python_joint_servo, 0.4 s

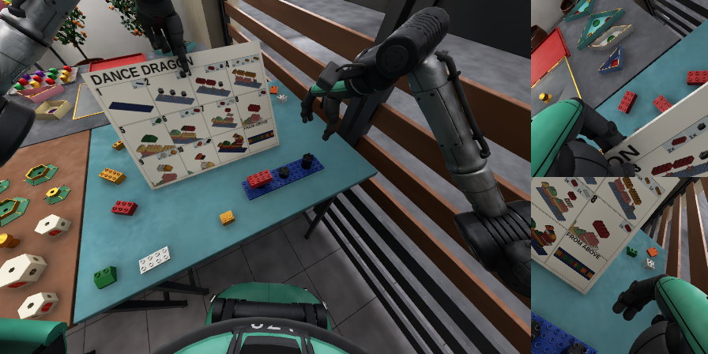R joints 56 32 -32 117 47 -95 21, 518 -100 943, 0 0 -100, 88 47 0, 59, tips 15 9 124, 24 83 125, 6 84 125, -10 41 65, -22 40 59. L joints 96 36 -59 78 54 -104 57, 633 233 1027, -16 -8 -98, -87 -46 18, 0, tips 15 -37 125, 24 -52 126, 6 -52 125, -10 -40 65, -21 -39 59. Torso joints 191. Base. Head 3 44. Camera 162 4 1225, 57 4 -82, 5 -100 -1
right.servo_j([0.980, 0.567, -0.558, 2.048, 0.827, -1.662, 0.368])
right.gripper.move(0.059)
right.move_thumb(0.015, 0.009, 0.124)
right.move_index(0.024, 0.083, 0.125)
right.move_middle(0.006, 0.084, 0.125)
right.move_ring(-0.010, 0.041, 0.065)
right.move_little(-0.022, 0.040, 0.059)
left.servo_j([1.678, 0.635, -1.032, 1.362, 0.950, -1.808, 1.003])
left.gripper.move(0.000)
left.move_thumb(0.015, -0.037, 0.125)
left.move_index(0.024, -0.052, 0.126)
left.move_middle(0.006, -0.052, 0.125)
left.move_ring(-0.010, -0.040, 0.065)
left.move_little(-0.021, -0.039, 0.059)
torso.move(0.191)
base.move(0.000, 0.000, 0.000)
head.move(0.052, 0.768)

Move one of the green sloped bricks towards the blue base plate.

right.servo_j([0.977, 0.568, -0.557, 2.051, 0.827, -1.661, 0.368])
right.move_thumb(0.014, 0.010, 0.124)
right.move_index(0.024, 0.084, 0.125)
right.move_middle(0.006, 0.083, 0.125)
right.move_ring(-0.010, 0.041, 0.066)
right.move_little(-0.021, 0.039, 0.060)
left.servo_j([1.678, 0.639, -1.028, 1.385, 0.953, -1.821, 1.015])
left.move_thumb(0.019, -0.068, 0.110)
left.move_index(0.020, -0.037, 0.119)
left.move_middle(0.005, -0.039, 0.118)
left.move_ring(-0.010, -0.040, 0.060)
left.move_little(-0.020, -0.040, 0.056)
